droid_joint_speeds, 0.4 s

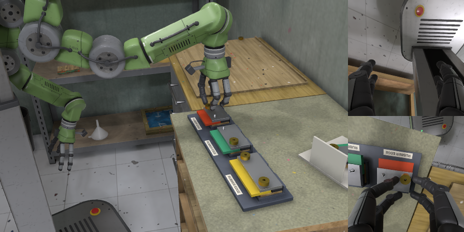R joints 23 -20 74 55 124 143 18, 449 -356 926, 0 0 -100, 13 99 0, 27, tips 19 -21 146, 18 22 147, -18 17 145, -18 -16 145. L joints -6 -21 -11 79 157 86 -111, 59 189 552, -42 0 -91, 0 -100 0, 126, tips 18 74 147, 18 -74 147, -18 -74 147, -18 74 147. Torso joints 745. Base. Camera -165 -1153 1465, 44 74 -50, 85 -53 -5

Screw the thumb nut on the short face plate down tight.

[-0.06, -0.27, 0.42, -0.30, 0.20, -0.28, -1.69, 0.79, 0.000, 0.000, 0.000, 0.000, -0.004, -0.002, 0.000, 0.003, 0.001, 0.000, -0.004, 0.001, 0.00, 0.01, -0.01, -0.01, 0.00, -0.01, 0.00, 0.00, 0.000, 0.000, 0.000, 0.000, 0.000, 0.000, 0.000, 0.000, 0.000, 0.000, 0.000, 0.000, 0.003, 0.000, 0.000, 0.000]
